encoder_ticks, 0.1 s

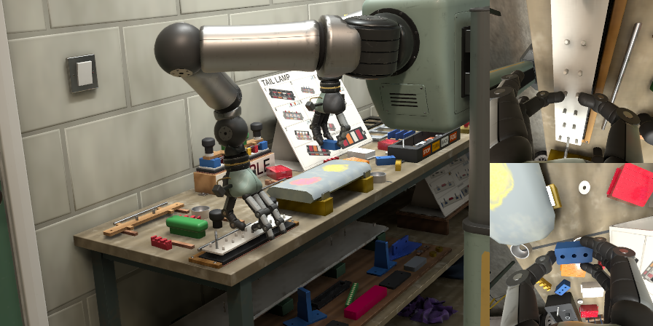R joints 107 56 -119 104 -73 5 146, 508 -347 112, 1 0 -100, 99 -16 1, 52, tips 0 -32 145, 23 22 145, 0 38 147, -23 21 144. L joints 98 43 -122 118 -66 0 -20, 393 225 32, -15 1 -99, 99 -2 -15, 19, tips 0 19 129, 23 -79 144, 0 -17 131, -23 -78 144. Torso joints 786. Base. Camera -563 1442 585, 60 -76 -25, -79 -60 -6
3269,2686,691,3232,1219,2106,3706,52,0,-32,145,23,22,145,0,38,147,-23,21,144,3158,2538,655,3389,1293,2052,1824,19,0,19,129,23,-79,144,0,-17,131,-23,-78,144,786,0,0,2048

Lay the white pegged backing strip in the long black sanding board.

3269,2686,691,3232,1219,2106,3707,38,0,-19,142,23,21,145,0,17,142,-23,21,145,3150,2537,652,3383,1298,2046,1819,4,0,12,126,23,-79,144,0,-8,127,-23,-79,144,786,0,0,2048
